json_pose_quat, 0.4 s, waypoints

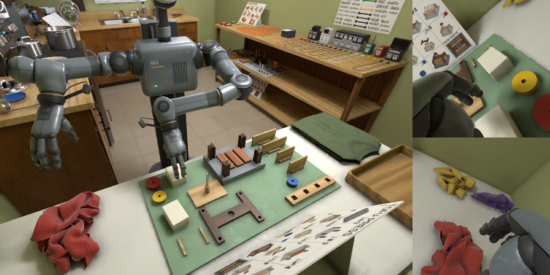R 560 -401 254, 0 0 -100, 94 -34 0, 96, tips 17 -13 122, 29 106 123, 6 107 125, -18 107 121. L 547 -83 89, 0 0 -100, -99 -17 0, 96, tips 17 13 122, 29 -106 123, 6 -107 125, -13 -40 67. Camera 1155 -154 672, -76 25 -60, 31 95 0
{"right": {"position": [0.560, -0.401, 0.254], "rotation": [0.001, 0.817, 0.576, 0.001], "gripper": 0.096, "thumb": [0.017, -0.013, 0.122], "index": [0.029, 0.106, 0.123], "middle": [0.006, 0.107, 0.125], "ring": [-0.018, 0.107, 0.121]}, "left": {"position": [0.547, -0.083, 0.089], "rotation": [0.000, 0.765, -0.644, -0.001], "gripper": 0.096, "thumb": [0.017, 0.013, 0.122], "index": [0.029, -0.106, 0.123], "middle": [0.006, -0.107, 0.125], "ring": [-0.013, -0.040, 0.067]}}

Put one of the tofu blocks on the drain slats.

{"right": {"position": [0.560, -0.400, 0.254], "rotation": [0.004, 0.816, 0.578, 0.003]}, "left": {"position": [0.546, -0.083, 0.079], "rotation": [0.000, 0.766, -0.643, 0.001], "thumb": [0.017, 0.014, 0.122], "index": [0.029, -0.107, 0.123], "ring": [-0.013, -0.040, 0.066]}}
